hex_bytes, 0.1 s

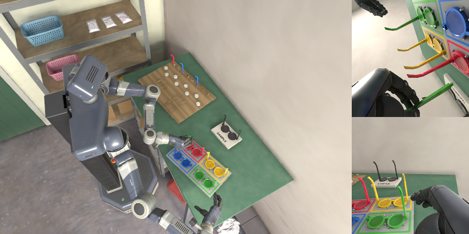R 154 1157 258, -20 66 73, 86 -24 45, 96, tips 15 -12 123, 21 106 124, 4 106 125, -13 107 122, -28 104 102. L 83 1119 597, 78 25 58, -59 -3 80, 2, tips 15 -36 124, 23 -55 125, 7 -52 126, -10 -41 63, -22 -39 57. Base. Camera 1274, 0 83 55, 100 0 0

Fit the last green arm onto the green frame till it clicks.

8008008008008008000008008008008008008008008008008008008008008008008496E57927F480A7F8FFF800800800800800800800800800800800800800800800800800800
